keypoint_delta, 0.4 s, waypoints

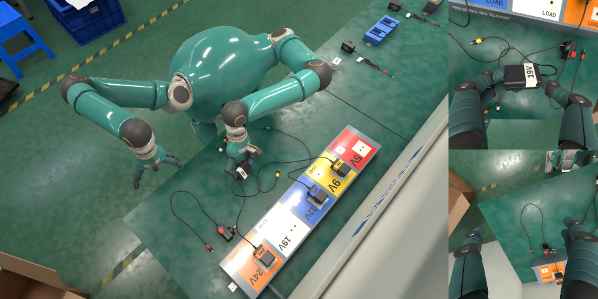R -233 840 402, 0 100 0, 86 0 51, 126, tips 0 -75 146, 12 74 147, -12 74 147. L 29 881 442, 9 97 -21, -64 -11 -76, 54, tips 0 35 144, 12 -37 146, -12 -36 146. Base. Camera 1841, -3 86 50, 100 3 0

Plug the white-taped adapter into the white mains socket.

R500500500i500500500m500500500 L544501488490485482506479411t500464487i500532491m500530491 B500500500
